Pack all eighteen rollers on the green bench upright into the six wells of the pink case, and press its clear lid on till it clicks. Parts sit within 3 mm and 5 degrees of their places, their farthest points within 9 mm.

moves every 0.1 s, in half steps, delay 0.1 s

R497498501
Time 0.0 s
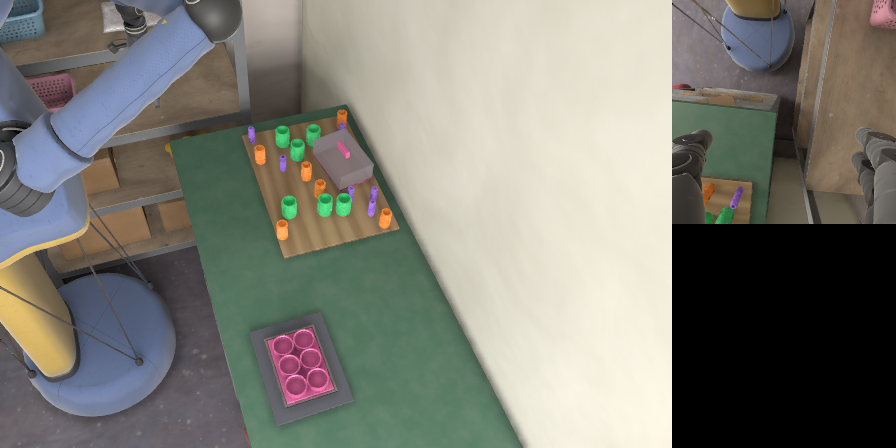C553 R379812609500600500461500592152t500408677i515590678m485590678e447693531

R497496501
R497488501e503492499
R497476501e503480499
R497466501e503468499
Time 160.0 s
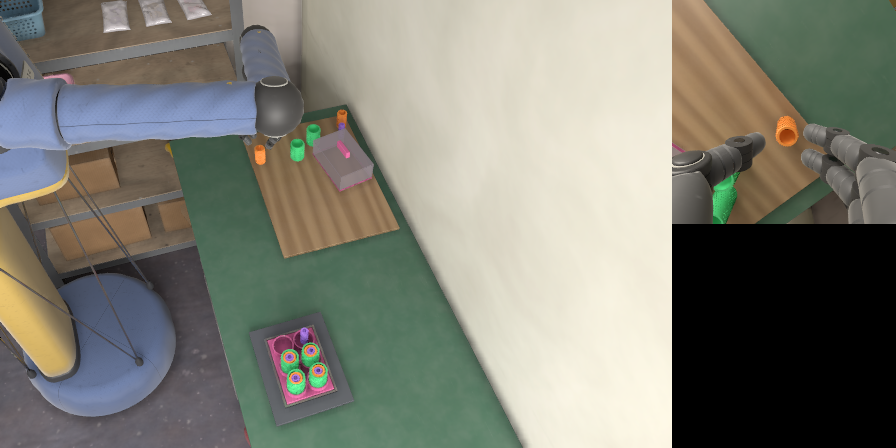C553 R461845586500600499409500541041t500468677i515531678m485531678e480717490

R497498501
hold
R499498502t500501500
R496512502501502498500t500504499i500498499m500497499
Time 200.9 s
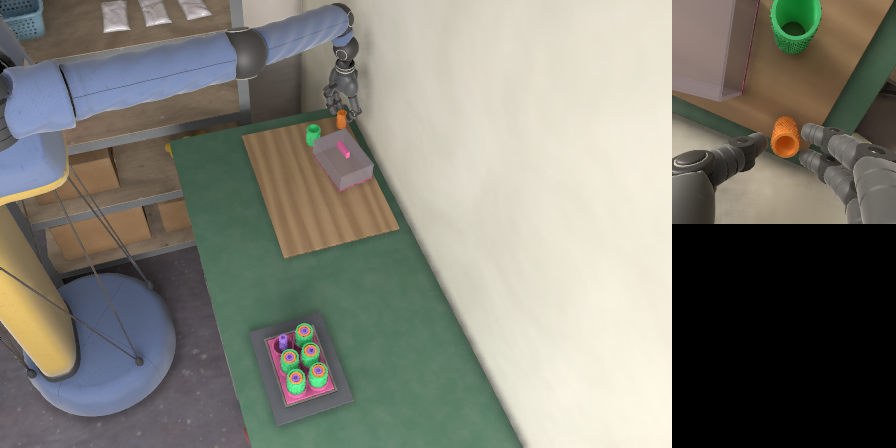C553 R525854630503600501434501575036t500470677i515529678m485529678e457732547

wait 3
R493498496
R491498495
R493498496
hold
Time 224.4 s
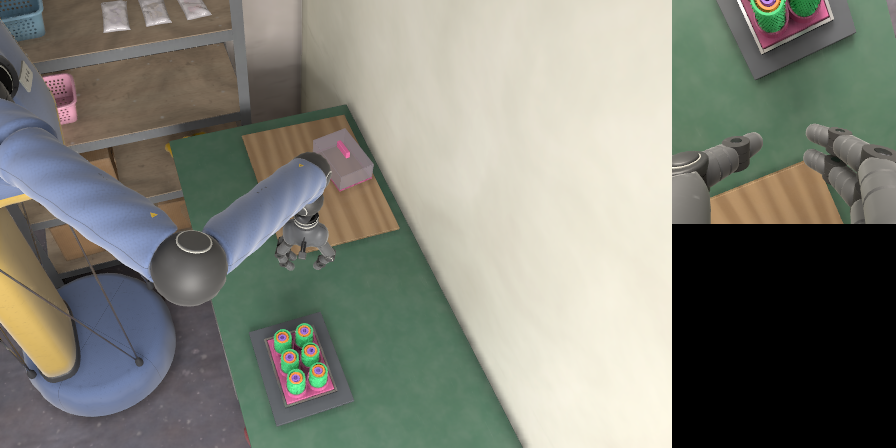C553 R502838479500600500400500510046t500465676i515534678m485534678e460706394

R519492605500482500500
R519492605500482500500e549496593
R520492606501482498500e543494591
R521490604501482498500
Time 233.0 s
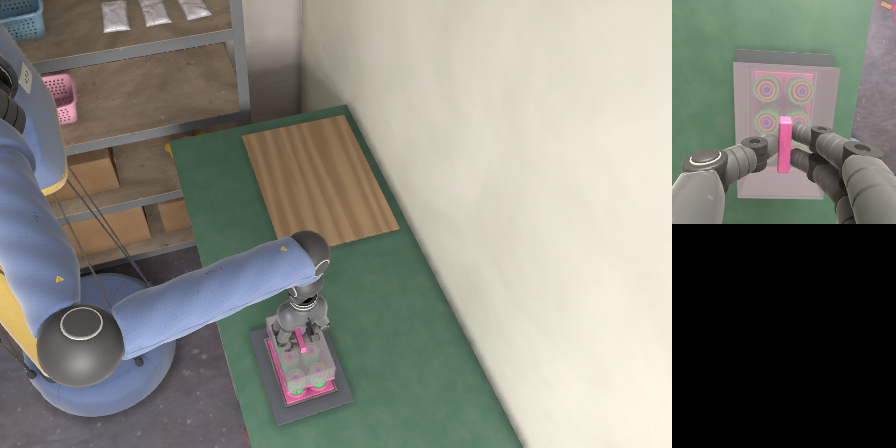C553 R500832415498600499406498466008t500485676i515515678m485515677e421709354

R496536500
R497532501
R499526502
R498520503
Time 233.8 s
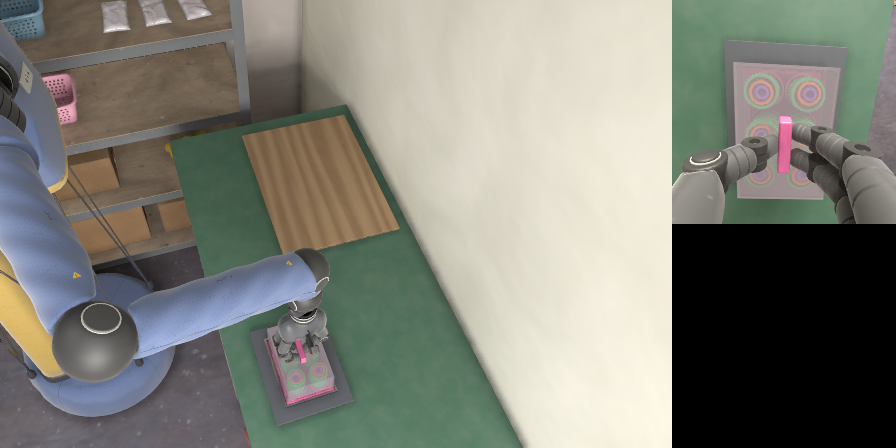C553 R500844415498600499406498466008t500485676i515515678m485515677e424711356

R496512500t500520491i500482493m500484494
R496512500500502500500
hold
Re503514499
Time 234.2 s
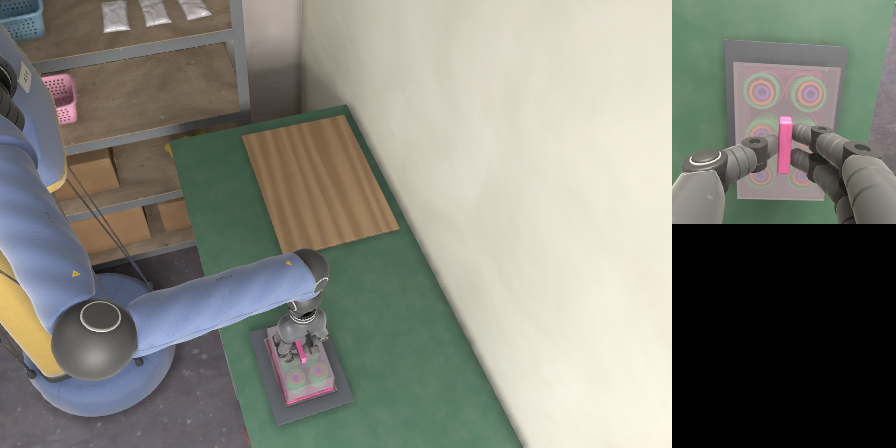C553 R500845415498600499406498467008t500485676i515515678m485515677e425711356

hold
hold
R495504501
R495498501
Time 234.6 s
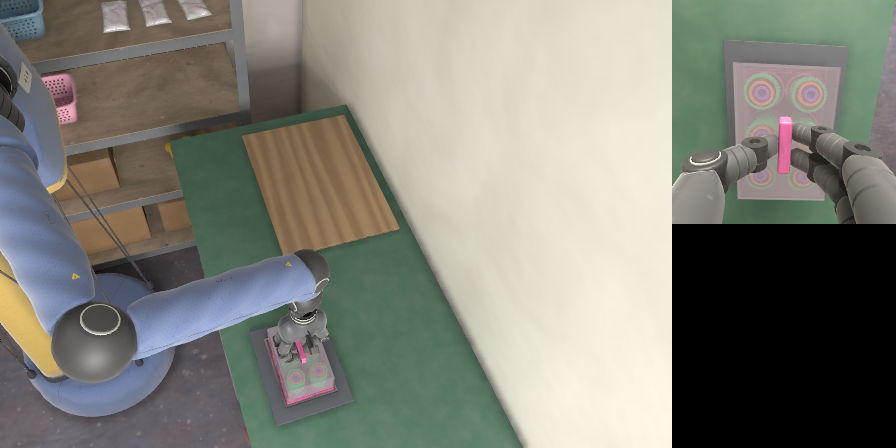C553 R500845415498600499406498467008t500485676i515515678m485515677e424712356

R495494501
R495492501
R495492501
hold
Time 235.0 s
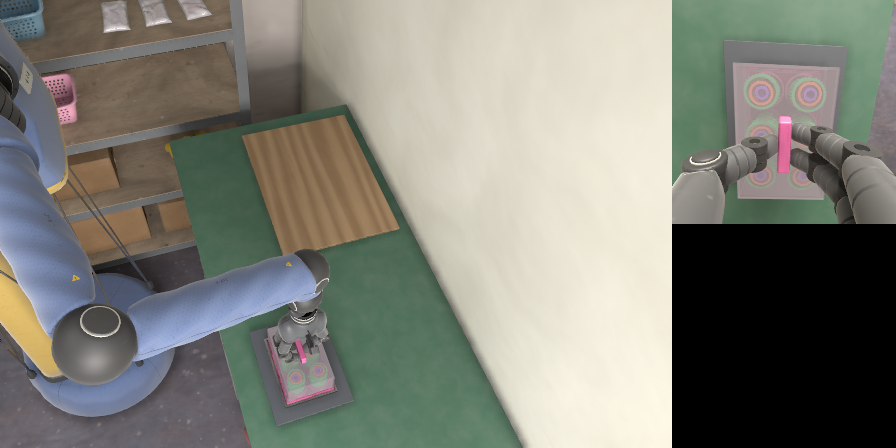C553 R500844415498600499406498467008t500484676i515515678m485515677e424712356

R496492502
hold
Ri500484493m500485494
R499496502t500510496i500492497m500493497
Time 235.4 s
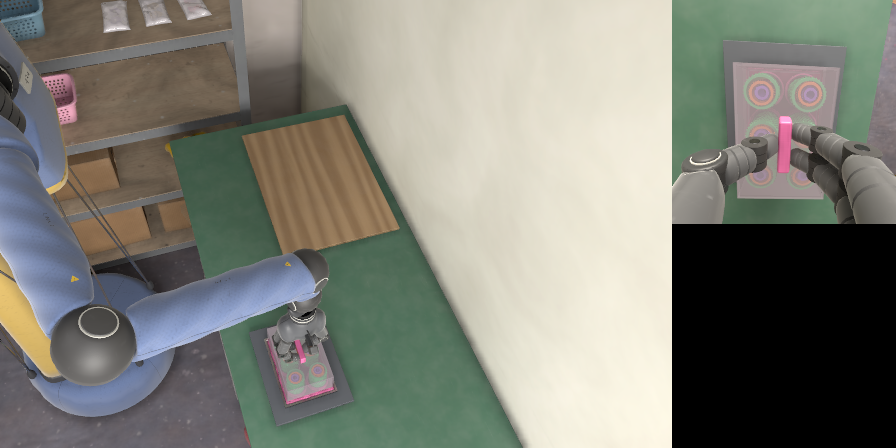C553 R500844415498600499406498467008t500485676i515515678m485515677e423712355

R499498502t500499500i500500501m500500501
R497500501t500498500i500502500m500502500
Rt500498500i500503500m500503500
Rt500497499i500504499m500504499
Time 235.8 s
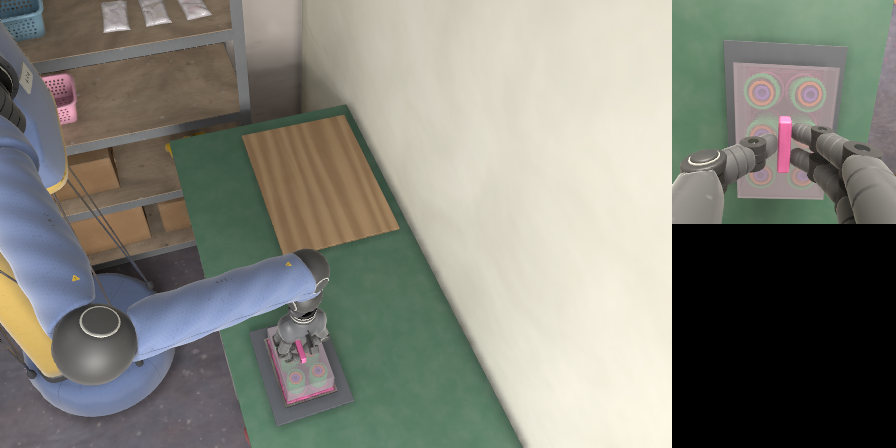C553 R500844415498600499406498467012t500482676i515516679m485517678e424712356

R497496501t500491500i500509500m500508500
R496488502t500484500i500515500m500514500
R496474502
R497456501t500493500
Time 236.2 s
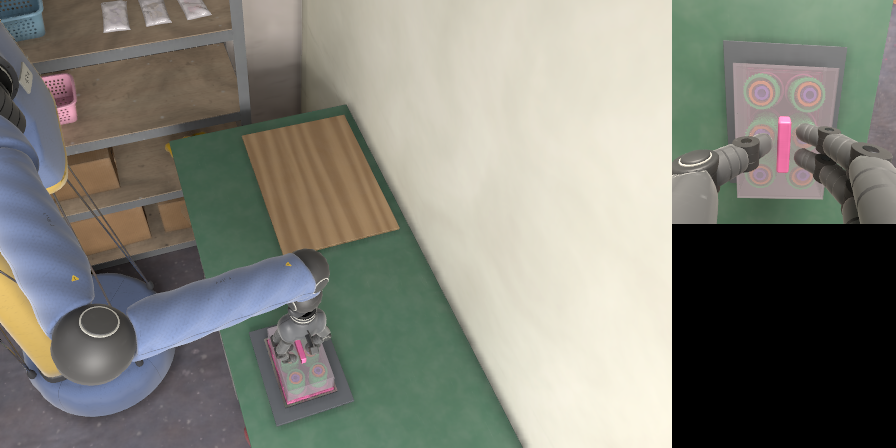C553 R500843415498600499406498467036t500470676i515528678m485528678e423712355

R497438501
R497426501
R496422502
R496426502
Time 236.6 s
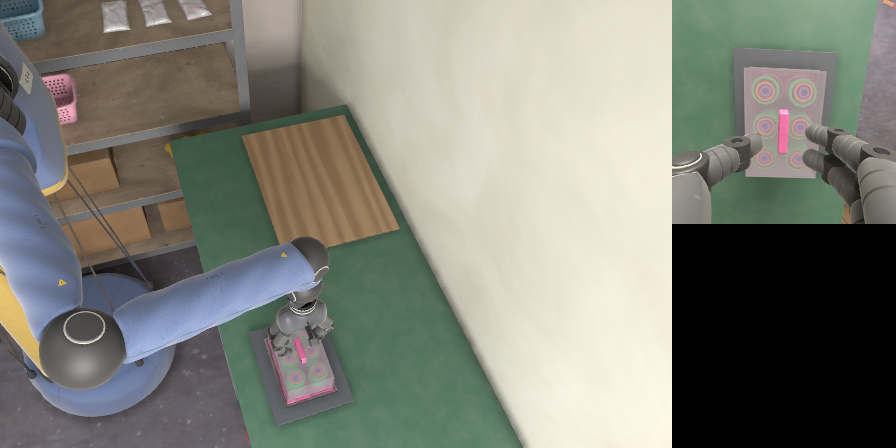C553 R500830414499600500406499467044t500466676i515533678m485532678e419711352

R497434501
R499450502
R497470501
R499484502
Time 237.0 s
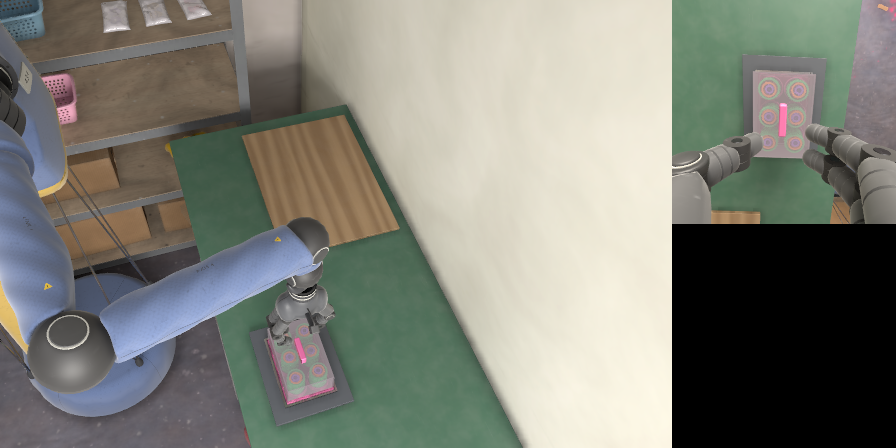C553 R500817415499600500406499467044t500466676i515533678m485533678e417710351

hold
R496496502
hold
hold
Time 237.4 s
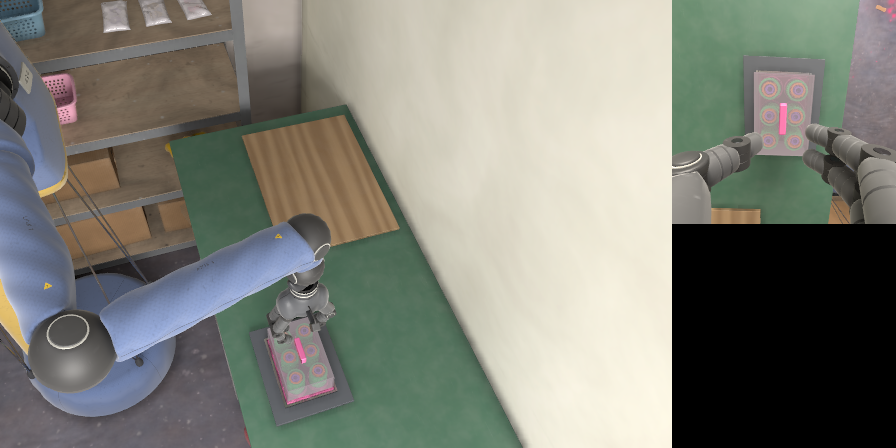C553 R500816415498600499406498467044t500466676i515533678m485533678e418710352

hold
hold
hold
hold
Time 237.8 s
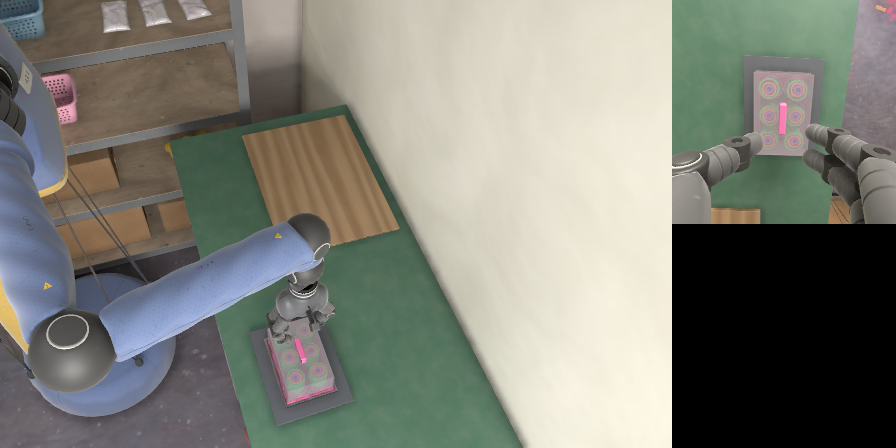C553 R500816415498600499406498467044t500466676i515533678m485533678e418710352

hold
hold
hold
hold
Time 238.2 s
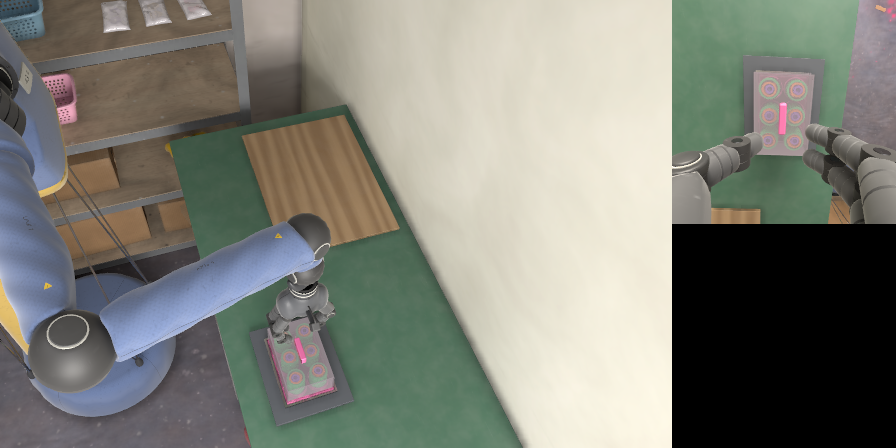C553 R500816415498600499406498467044t500466676i515533678m485533678e418710352

done
